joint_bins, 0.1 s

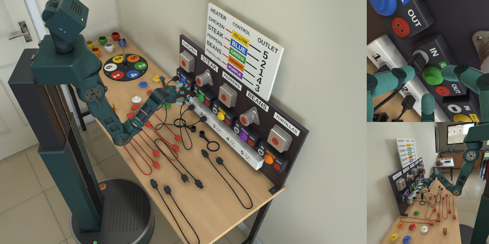R joints -22 8 130 40 -97 50, 483 259 222, 79 47 -39, 61 -64 46, 40, tips 0 -28 152, 25 14 152, -25 14 152. Torso joints 675. Base. Camera 381 -947 1308, 5 68 -73, 100 -6 1

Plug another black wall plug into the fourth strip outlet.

128 128 127 128 128 128 69 128 128 128 128 128 128 128 128 128 128 125 128 122
